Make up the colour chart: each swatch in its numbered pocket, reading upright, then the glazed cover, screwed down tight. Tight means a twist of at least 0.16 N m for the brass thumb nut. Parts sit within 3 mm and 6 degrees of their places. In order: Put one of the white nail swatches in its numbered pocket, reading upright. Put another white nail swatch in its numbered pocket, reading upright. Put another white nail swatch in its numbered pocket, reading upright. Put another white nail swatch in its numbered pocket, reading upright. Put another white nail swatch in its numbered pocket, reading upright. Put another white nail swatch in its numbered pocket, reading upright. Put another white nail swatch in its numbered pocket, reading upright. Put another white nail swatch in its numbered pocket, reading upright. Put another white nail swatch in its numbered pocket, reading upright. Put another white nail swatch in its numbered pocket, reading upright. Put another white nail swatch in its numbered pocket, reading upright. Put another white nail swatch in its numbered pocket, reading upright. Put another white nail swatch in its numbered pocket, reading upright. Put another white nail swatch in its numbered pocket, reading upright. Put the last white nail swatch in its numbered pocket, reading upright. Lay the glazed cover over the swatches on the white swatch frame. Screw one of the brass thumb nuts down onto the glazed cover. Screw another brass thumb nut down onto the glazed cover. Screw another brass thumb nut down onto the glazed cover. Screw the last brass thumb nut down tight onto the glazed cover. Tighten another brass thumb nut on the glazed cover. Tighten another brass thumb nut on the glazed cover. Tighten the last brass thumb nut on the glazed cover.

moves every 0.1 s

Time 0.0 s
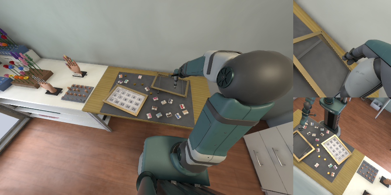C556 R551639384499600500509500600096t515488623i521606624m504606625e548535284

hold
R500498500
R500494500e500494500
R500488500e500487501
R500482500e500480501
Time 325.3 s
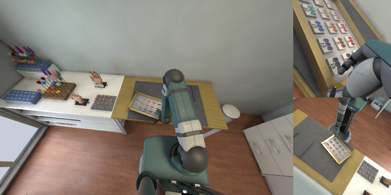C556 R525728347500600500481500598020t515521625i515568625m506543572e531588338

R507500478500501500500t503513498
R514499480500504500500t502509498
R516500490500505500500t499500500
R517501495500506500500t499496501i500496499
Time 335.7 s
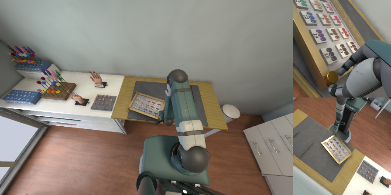C556 R531728346500600500488500599015t514524625i515565625m506543574e537590339

R484500510500495500500i500501500
R483499504500495500500i500503501
R484500503500496500500t506509499
R494500491t506512498
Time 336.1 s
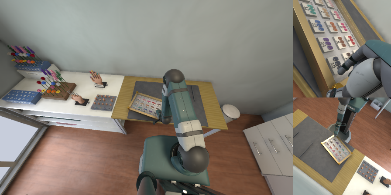C556 R526728347500600500482500598020t515520625i515567625m506543575e532589338

R507500478501501500500t504513498
R515500479501504500500
R517500489500505500500t499500500
R517501495499506500500t499497501i500496499
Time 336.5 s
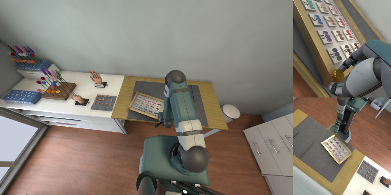C556 R530728341500600501486499599014t517530624i515574626m506543575e534591339

R516500498499505500500t498496501i500492499
R506500510500502500500i500490498
R493500523500498500500t499499500i500491498
R485500522500496500500i500498500
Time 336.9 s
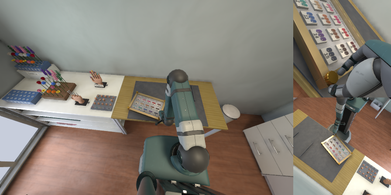C556 R531728346500600500488500599015t514524625i515565624m506543574e537590339

R484500510500495500500i500501501
R484499504500495500500i500502501
R485500503500496500500t506509499i500501500
R494500491t507512499
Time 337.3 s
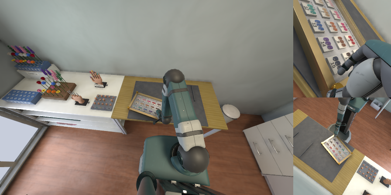C556 R526728347500600499482501598021t514519625i515567625m506543574e532589338

R507500478501501500500t505514499
R515500479501504500500t502509499
R516500489500505500500t499500500
R517500495499506500500t498497500
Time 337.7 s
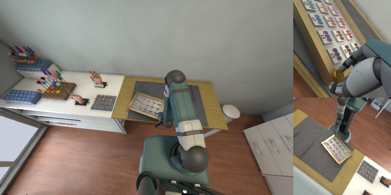C556 R531728341500600500486500599014t517530624i515574626m506543574e534591339

R516500497499505500500t498496500i500492499
R506500510500502500500i501490498
R493500524500498500500i501492498
R485500522500496500500i500497499
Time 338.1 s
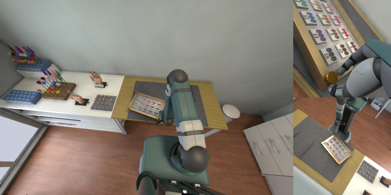C556 R531728347500600500488500599015t514524624i516565624m506543574e537590339

R484500510500495500500i500501500
R484500504500495500500t503505500i499502501
R485500503500496500500t506509500i500502501
R494500491t506512499
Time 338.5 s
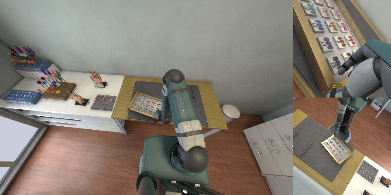C556 R526728347500600499482501598021t515519625i515567625m506543574e532589338

R507500478501502501500t504514498
R515500479501504501500
R516500490500505500500t499500500
R517500497499505500500t498496500
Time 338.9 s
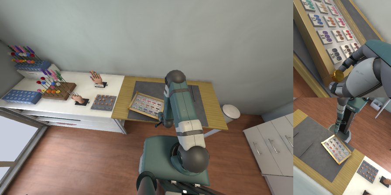C556 R531728341500600500487500599014t517530624i515574626m506543574e534591339

R518500499499506500500t498496501i499492499
R513500500500504500500i500491499
Ri500493499
Ri500499500
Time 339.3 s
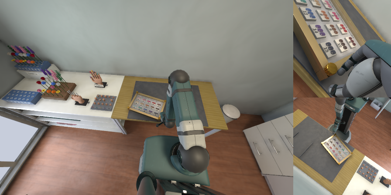C556 R535728341500600500491500600013t515526625i515565625m506543574e539591340

Ri500502500
hold
hold
R493500512500498500500
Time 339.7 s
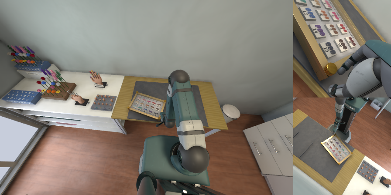C556 R535728342500600500491500600014t515526625i515567625m506543575e539591340

R487501521500496500500
R483500518500495500500
R483500508500495500500
R483500504500495500500
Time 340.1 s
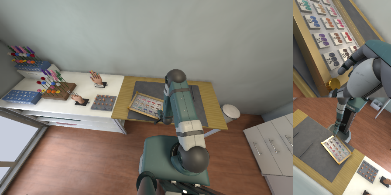C556 R528728347500600500484500599022t510518625i515567625m506543575e534589339

R484500502500496500500t507508499
R494500491t507512498
R507500478501501500500t505513498
R515500478500504500500t502508499
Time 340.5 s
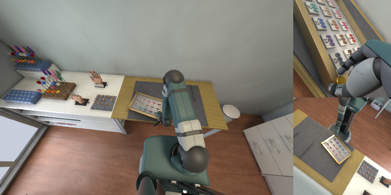C556 R528728342500600500483500598012t517529624i515568626m506543575e532590338

R517500489500505500500t499500500
R517500495499506500500t498497501
R516500497500506500500i500491499
R506500510500502500500i500490499
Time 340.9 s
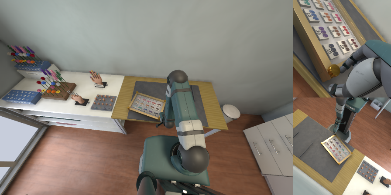C556 R533728341500600500490500600015t516527624i515570626m506543574e537591339

R493500523500498500500t499499500i501491498
R485500522500496500500i500496499
R484500511500495500500i500501500
R484500505500495500500
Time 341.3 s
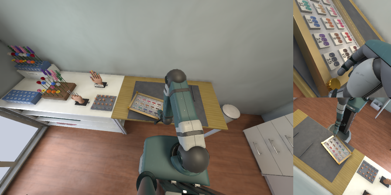C556 R528728347500600500484500599021t510518625i515565625m506543574e534589339

R485500503500496500500t506509499
R494500491t506512499
R507500478501501500500t504514498i500501500
R515500478500504500500
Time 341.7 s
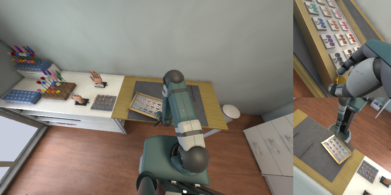C556 R528728342500600500483500599012t517529624i515568625m506543575e532590338

R516500489500505500500t499500500
R517500495500506500500t498497501
R516500497500505500500t498496501i500491499
R506500510499502500500i500490499
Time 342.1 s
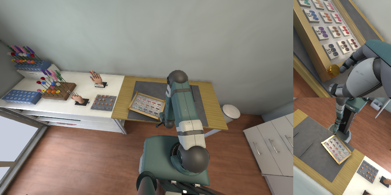C556 R533728341500600500490500599015t515527624i515570626m506543574e537591340

R493500523499498500500i500491499
R485500522500496500500i500496499
R484500510500495500500i500501500
R484500505501495500500
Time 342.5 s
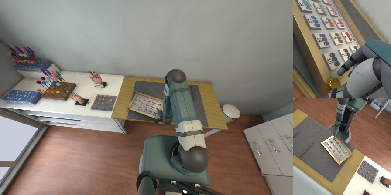C556 R529728347500600499485501599020t511519625i515564625m506543574e534589339

R485500503501496500500t505509499i500503501
R494500491t506512498
R507499478500501500500t504514498i500501500
R515500479500504500500
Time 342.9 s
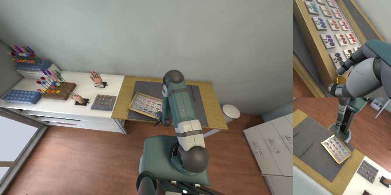C556 R528728342500600500483500599012t517529624i515569626m506543575e532590338

R516500489500505501500t499500500
R517501495500506500500t498497501
R516500497499505500500t498496501i500492499
R506500510499502500500i500490498
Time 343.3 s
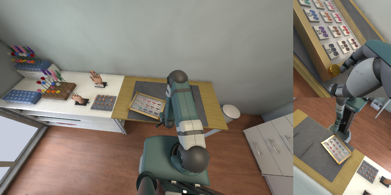C556 R533728341500600500490500599015t515527624i515570626m506543574e537591340

R493500524500498500500i500491498
R485500522500496500500i500496499
R484500510500495500500i500501501
R484499505501495500500
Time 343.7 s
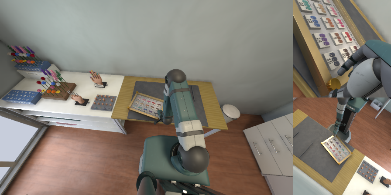C556 R528728347500600499484501599021t510518625i515566625m506543574e534589339

R485500503501496500500t507509499
R495500491t507512498i500501500
R507500478500501500500t504514498
R515499479500504500500
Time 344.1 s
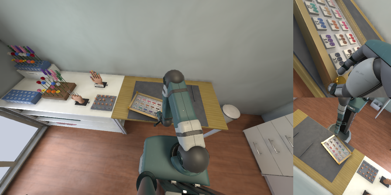C556 R528728342500600500483500599012t517529624i515568626m506543574e532590338

R516500490500505501500t499500500
R517501497500506500500t498497500i500496499
R518501499499506500500t498496501i500492499
R513500500i500491499
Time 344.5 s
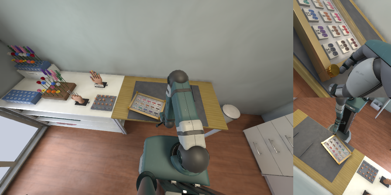C556 R534728341500600500491500600014t516527624i515569626m506543574e537591340

Ri500494499
Ri500499500
Ri500501500
Ri500502500
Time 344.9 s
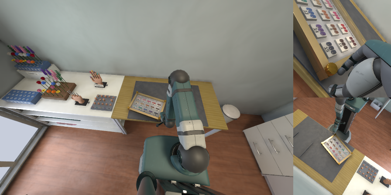C556 R535728341500600500491500600014t516526625i515566625m506543574e539591340

hold
R499499500502493495500
R497497499505480487500
R496496498507470480500
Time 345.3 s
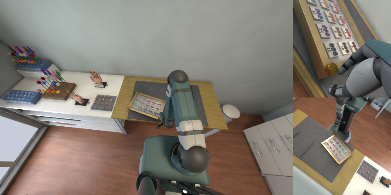C556 R534727341511599505473498596014t516526625i515567625m506543575e537591339

R496496497507467477500
R497497497506474482500
R498498498503486490500
hold
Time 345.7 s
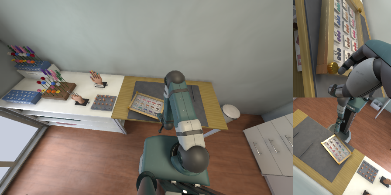C556 R534726341528594518446500584014t516526625i515568625m506543575e534592339

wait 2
Rt500499500i500502501
Rt499491501i499511502
Rt499478502i499523502
Rt500469500i500533499
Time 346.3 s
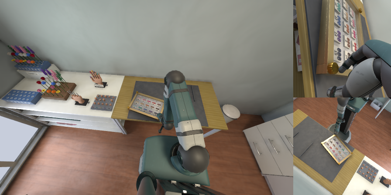C556 R534726341528594518446500584028t515518626i514578627m506543575e533592339

Rt501470497i501527497
Ri501516496
hold
Rt500497499
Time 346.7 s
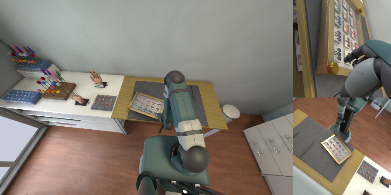C556 R534726341528594518446500584070t516489623i515605624m506543575e533592339

Ri500501500
hold
hold
hold
R500497500t500511501i500493502
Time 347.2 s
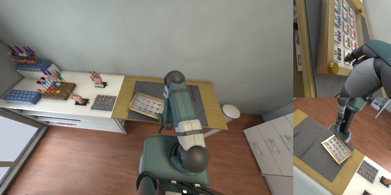C556 R534726341528594518446500584072t516488623i515606624m506543575e533592339

R499495500t500516500i500488502
R495495503500499500500t500515498i500489501
R491497507500497500500t500511493i500488495
R489500509500497500500t500512486i500489490
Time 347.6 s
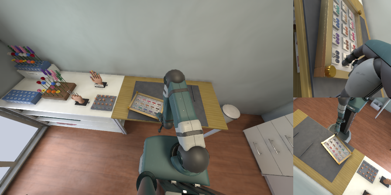C556 R533724342528594518445500584049t516504623i515593625m506543575e532590338

R490503508500497500500t500510486i501487483
R494504505t501511489i501489487
R498505501i501490492
Rt500506497i499500500
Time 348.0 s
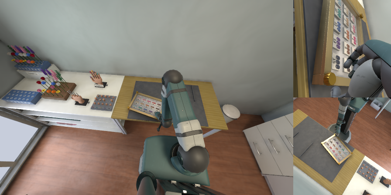C556 R530726345527594519442500582026t517519607i516576608m506543575e530590338

R500502500t501512497i501494497m500500498
Rt500501499i501496498m500500499
R500500500t500507498i502487495m500500498
Rt500497501i500499501m500500501
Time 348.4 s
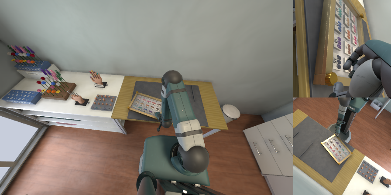C556 R530726345527594519442500582016t517525605i517569606m506543573e530591338

Rt500502500i500495500m500501500
Rt500497501i499504502m500500501
Rm500500501
hold
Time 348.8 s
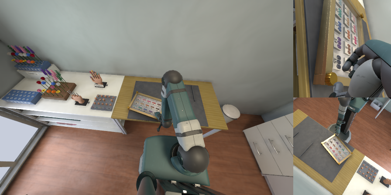C556 R530726345527594519442500582017t517525606i517569607m506543574e530591338

hold
hold
R500501500
R500507500
R500513500
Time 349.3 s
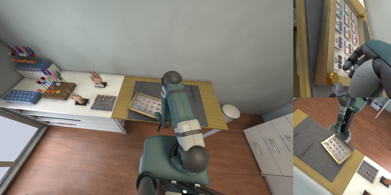C556 R530728345527594519442500582018t517524606i517570607m506543574e530592339

R500516500
R500514500
R500508499
hold
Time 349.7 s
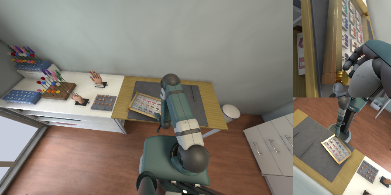C556 R530733345527594519442500582018t517524606i517570607m506543574e530598340

R500500500
hold
Rt501504500i501495500
R501500501
R502500501500501500500t501504500
R502500501t500503500i500495500
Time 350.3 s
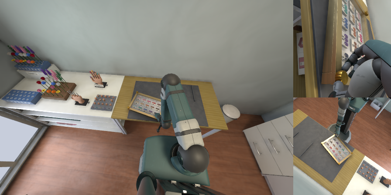C556 R530733345527594519443500582013t518527606i518565607m506543574e530598340

Rt499497500
Ri500495500
R500500500500501501500t500502499i501498499m500500499
R501500500497508506500t501510497i502493496m500500497
